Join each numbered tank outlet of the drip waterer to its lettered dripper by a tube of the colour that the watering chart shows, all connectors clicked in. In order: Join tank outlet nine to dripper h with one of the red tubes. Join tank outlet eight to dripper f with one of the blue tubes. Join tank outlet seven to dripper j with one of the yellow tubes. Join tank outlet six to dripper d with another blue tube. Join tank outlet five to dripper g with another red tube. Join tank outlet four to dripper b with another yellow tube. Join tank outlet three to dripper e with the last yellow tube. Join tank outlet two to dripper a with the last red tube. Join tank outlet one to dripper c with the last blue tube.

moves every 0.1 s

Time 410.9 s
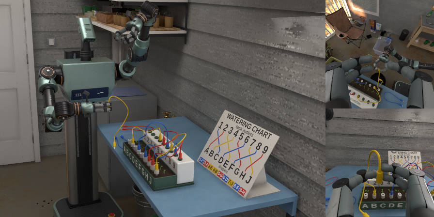C517 R441645714594497535534491406006t500487628i512509630m488511630e356684757 L450568723442560445431500572028t500523629i512478630m488478631e466594804

hold
R499495502 L504500500498501502500
R500490501 L511501498494501506500
R500483501500500501500 L521504498490501511500
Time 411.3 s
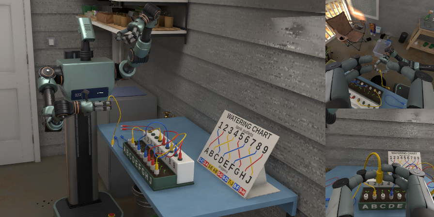C517 R441642714594497535534491406006t500487628i512509630m488511630e356683757 L453568722439554442431500573028t500523629i512478630m488478631e468596804

R501477502 L529508499487501514500
R502467505499500504500 L534511504486501515500
R501457508498501508500 L535515511485501515500
R499446511498503512500 L536518520485499513500
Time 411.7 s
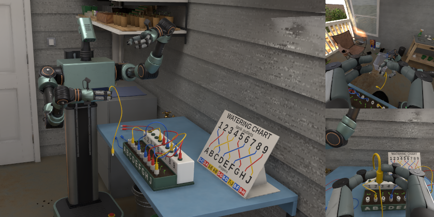C517 R441628715594505534534492406006t500487628i512509630m488511630e359677753 L467573723430528435432500573028t500523629i512478630m488478631e481617801

R497439513498506515500 L538522526485497512500
R494435514499510516500 L540524533487494510500
R492434515500513516500 L541527539488492507500
R494436516502515514500 L536527543489491504500
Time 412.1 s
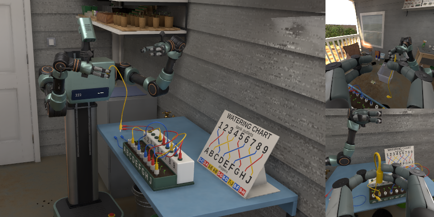C517 R439603720594527520521498402006t500487628i512509630m488511630e365658746 L484583736435507425425504566028t500523629i512478630m488478631e496644812

R498435517503516513500 L532529546491489502500
R510443521505513514500 L524531545494489500500
R525453525506508515500 L515533542496490499500
R531456529504505514500 L506536536499491499500
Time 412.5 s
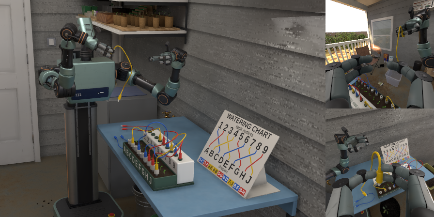C517 R446581728589545508505508400006t500487628i512509630m488511630e377632747 L493597754447500415415508552028t500523629i512478630m488478631e509663839

R529455531501505511500 L499537531502492499500
R522452532499507509500 L492538525504494500500
R518450532497510507500 L486540521505495500500
R515454531496511505500 L481539517507497500500
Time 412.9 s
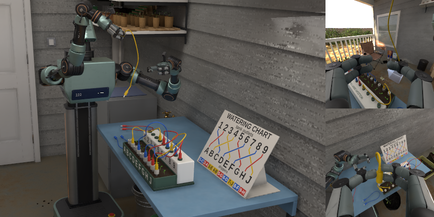C517 R456562741583556498493507400006t500487628i512509630m488511630e385606758 L491613763456505411411506545028t500523629i512478630m488478631e515664871

R513460529495511504500 L478537515508498500500
R510469524495510504500 L479532511507499501500
R506480517496508502500 L482524508506500501500
R502489509498505501500 L488514504
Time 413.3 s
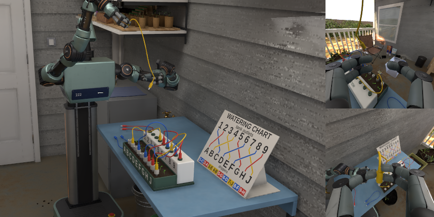C517 R461551750579560484480500402006t500487628i512509630m488511630e386590771 L483626768457513411410500544028t500523629i512478630m488478631e516654889

R500496502 L494505501
hold
hold
hold
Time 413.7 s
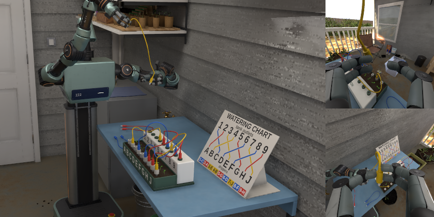C517 R461551749578560484480500402006t500487628i512509630m488511630e386589772 L483626767456514411410500544028t500523629i512478630m488478631e516652891

hold
R497499502
R496499501 L498498501
hold
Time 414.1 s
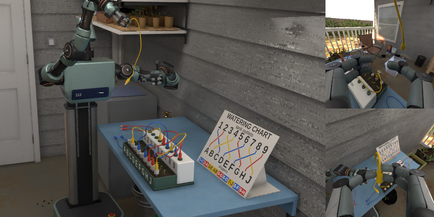C517 R461551750578560484480500402006t500487628i512509630m488511630e386589772 L483626767456514411410500544028t500523629i512478630m488478631e516653890

L498498501
hold
hold
hold
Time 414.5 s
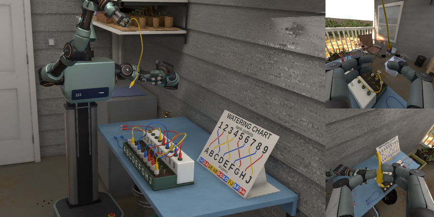C517 R461551750578560484480500402006t500487628i512509630m488511630e386589772 L483626767456514411410500544028t500523629i512478630m488478631e516653890

hold
hold
hold
hold
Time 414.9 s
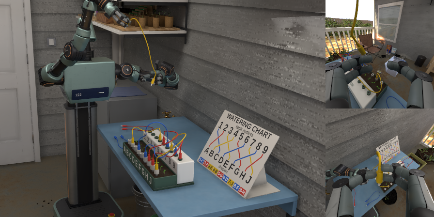C517 R461551750578560484480500402006t500487628i512509630m488511630e386589772 L483626767456514411410500544028t500523629i512478630m488478631e516653890

hold
hold
hold
hold
